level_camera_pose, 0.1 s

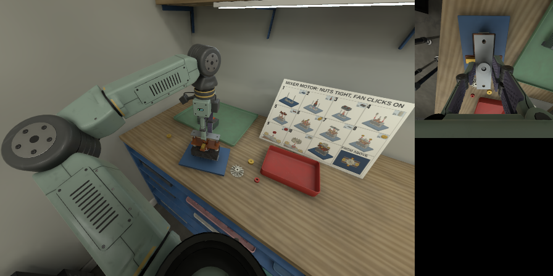R -8 337 410, 0 100 0, 28 0 96, 31. Base. Head 3 42. Camera 1350, 0 67 74, 100 0 0
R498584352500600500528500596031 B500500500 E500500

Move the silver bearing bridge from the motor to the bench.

R496580354500600500528500596020
